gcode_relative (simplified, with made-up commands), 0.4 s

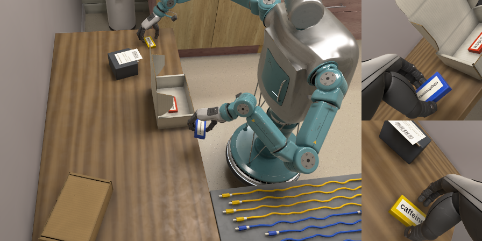R 592 -505 814, 0 0 -100, 100 9 0, 55, tips 15 11 125, 21 81 125, 4 81 125. L 575 178 912, 16 -7 -99, -90 40 -17, 37, tips 16 -19 124, 21 -71 125, 5 -71 126. Base. Camera 948 870 1940, -24 -57 -79, -95 32 6

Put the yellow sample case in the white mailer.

T1 G91 G1 X0.2 Y-0.3 Z-14.1 A0.0 B0.0 C0.0 S23.2
T1 M100 (thumb) -0.3 6.7 -0.4
T1 M100 (index) 0.0 -7.0 -0.4
T1 M100 (middle) 0.0 -6.0 0.1
T2 G91 G1 X0.0 Y0.0 Z0.0 A0.0 B0.0 C0.0 S22.2
